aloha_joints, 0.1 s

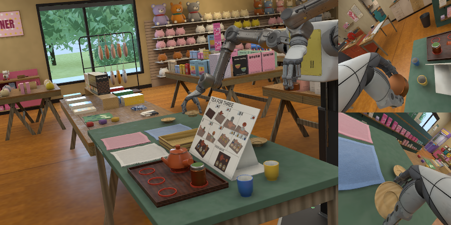R joints 31 101 -89 104 10 -31 126, 442 -685 79, 2 -2 -100, 71 -70 2, 96, tips 9 -7 134, 25 108 136, 6 103 135, -11 102 131. L joints 125 84 -117 135 -106 79 -71, 461 304 352, 1 0 -100, -80 -59 0, 51, tips 13 -15 134, 25 -82 135, 7 -83 135, -11 -47 60. Torso joints 790. Base. Camera 1373 1403 593, -34 -92 -21, -92 37 -11
[2.179, 1.474, -2.036, 2.350, -1.856, 1.376, -1.238, 0.50, 0.013, -0.015, 0.134, 0.025, -0.082, 0.135, 0.007, -0.083, 0.135, -0.011, -0.047, 0.060, 0.548, 1.762, -1.555, 1.819, 0.175, -0.550, 2.207, 0.93, 0.009, -0.007, 0.134, 0.025, 0.108, 0.136, 0.006, 0.103, 0.135, -0.011, 0.102, 0.131, 0.790, 0.000, 0.000, 0.000]

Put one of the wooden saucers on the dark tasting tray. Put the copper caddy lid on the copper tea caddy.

[2.180, 1.474, -2.036, 2.350, -1.855, 1.376, -1.238, 0.35, 0.012, -0.034, 0.131, 0.024, -0.072, 0.133, 0.007, -0.076, 0.134, -0.011, -0.047, 0.060, 0.555, 1.753, -1.545, 1.861, 0.137, -0.556, 2.167, 0.78, 0.007, -0.001, 0.135, 0.025, 0.109, 0.136, 0.006, 0.097, 0.135, -0.012, 0.102, 0.131, 0.790, 0.000, 0.000, 0.000]
